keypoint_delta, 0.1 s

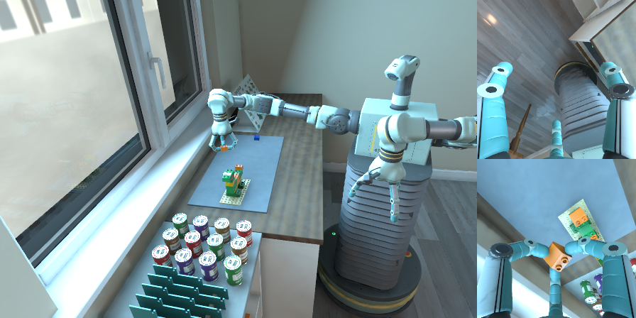R -111 655 1190, 1 100 1, 16 1 -99, 31, tips 0 -21 130, 22 10 132, -22 10 131. L 396 601 713, 0 100 0, -90 0 45, 142, tips 0 82 147, 71 -41 147, -71 -41 147. Base. Camera 841, -4 51 86, 100 7 0

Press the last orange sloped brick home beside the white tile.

R503497477505500486496499515t500503499i487498493m513498494 L500500500 B500500500
